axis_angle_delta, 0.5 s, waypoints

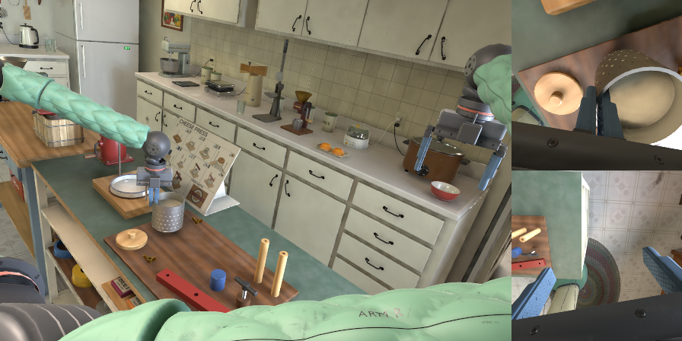R 742 -573 514, 0 0 -100, 0 -100 0, 110. L 745 220 122, -1 1 -100, 69 -72 -2, 4. Base. Camera -30 -499 749, 83 39 -41, 48 -87 15

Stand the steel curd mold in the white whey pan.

right position: -0.1 0.0 0.1
left position: 1.2 3.9 17.1; rotation: -0.40 -0.91 0.05 0.7; gripper: 0.0
base: 0.0 0.0 0.0
